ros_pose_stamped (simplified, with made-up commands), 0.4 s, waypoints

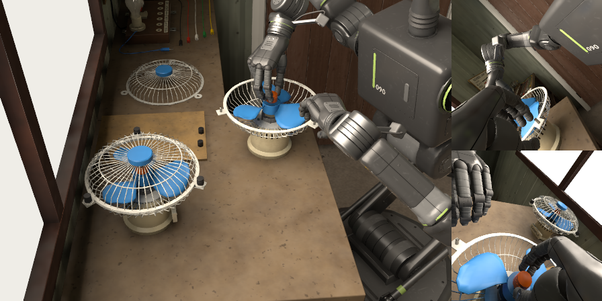R 386 -124 984, 5 20 -98, 92 37 12, 24, tips 16 27 125, 24 66 125, 6 66 126, -10 43 56, -22 42 51. L 365 40 987, -9 -50 -86, 35 79 -50, 25, tips 15 -27 125, 21 -67 125, 5 -66 126, -12 -68 121, -27 -69 109. Base. Camera 997 760 1698, -37 -67 -64, -87 48 -1
right_pose: {position: {x: 0.3862, y: -0.1243, z: 0.9845}, orientation: {x: -0.551, y: -0.828, z: -0.096, w: 0.036}}
right_gripper: {position: 0.0237}
right_thumb: {thumb_x: 0.0162, thumb_y: 0.0274, thumb_z: 0.1248}
right_index: {index_x: 0.0238, index_y: 0.0659, index_z: 0.1253}
right_middle: {middle_x: 0.0060, middle_y: 0.0662, middle_z: 0.1259}
right_ring: {ring_x: -0.0101, ring_y: 0.0426, ring_z: 0.0562}
right_little: {little_x: -0.0217, little_y: 0.0415, little_z: 0.0507}
left_pose: {position: {x: 0.3646, y: 0.0398, z: 0.9873}, orientation: {x: 0.183, y: 0.947, z: -0.265, w: 0.005}}
left_gripper: {position: 0.0247}
left_thumb: {thumb_x: 0.0150, thumb_y: -0.0269, thumb_z: 0.1247}
left_index: {index_x: 0.0214, index_y: -0.0667, index_z: 0.1251}
left_middle: {middle_x: 0.0045, middle_y: -0.0664, middle_z: 0.1258}
left_ring: {ring_x: -0.0125, ring_y: -0.0676, ring_z: 0.1214}
left_little: {little_x: -0.0274, little_y: -0.0694, little_z: 0.1092}
base: {forward: 0.0000, left: 0.0000, turn_left: 0.000}

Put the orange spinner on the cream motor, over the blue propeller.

right_pose: {position: {x: 0.3873, y: -0.1243, z: 0.9840}, orientation: {x: -0.271, y: -0.962, z: -0.037, w: 0.030}}
right_gripper: {position: 0.0365}
right_thumb: {thumb_x: 0.0151, thumb_y: 0.0212, thumb_z: 0.1243}
right_index: {index_x: 0.0238, index_y: 0.0715, index_z: 0.1253}
right_middle: {middle_x: 0.0060, middle_y: 0.0725, middle_z: 0.1259}
right_ring: {ring_x: -0.0101, ring_y: 0.0416, ring_z: 0.0602}
right_little: {little_x: -0.0217, little_y: 0.0404, little_z: 0.0532}
left_pose: {position: {x: 0.3650, y: 0.0393, z: 0.9869}, orientation: {x: 0.183, y: 0.947, z: -0.265, w: 0.005}}
left_gripper: {position: 0.0248}
left_thumb: {thumb_x: 0.0149, thumb_y: -0.0270, thumb_z: 0.1247}
left_index: {index_x: 0.0214, index_y: -0.0669, index_z: 0.1260}
left_ring: {ring_x: -0.0130, ring_y: -0.0672, ring_z: 0.1214}
left_little: {little_x: -0.0277, little_y: -0.0694, little_z: 0.1090}
base: {forward: 0.0000, left: 0.0001, turn_left: 0.000}
